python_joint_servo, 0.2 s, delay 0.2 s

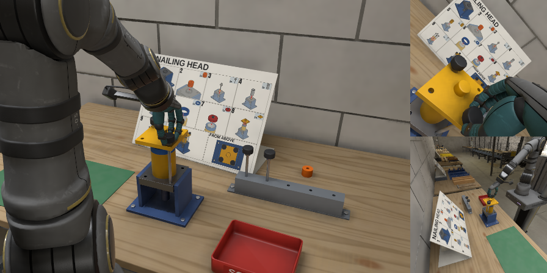R joints -33 -2 -19 125 -30 24 43, 462 76 219, 0 0 -100, 100 -9 0, 19, tips 14 23 104, 20 56 105, 5 54 105. Torso joints 568. Base. Camera -174 -268 605, 82 33 -47, 38 -92 0
arm.servo_j([-0.576, -0.027, -0.333, 2.186, -0.526, 0.414, 0.753])
arm.gripper.move(0.019)
arm.move_thumb(0.014, 0.023, 0.104)
arm.move_index(0.020, 0.056, 0.105)
arm.move_middle(0.005, 0.054, 0.105)
torso.move(0.568)
base.move(0.000, 0.000, 0.000)

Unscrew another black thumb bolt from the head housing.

arm.servo_j([-0.577, -0.029, -0.399, 2.191, -0.154, 0.338, 0.193])
arm.gripper.move(0.004)
arm.move_thumb(0.014, 0.049, 0.094)
arm.move_index(0.018, 0.044, 0.101)
arm.move_middle(0.004, 0.041, 0.099)
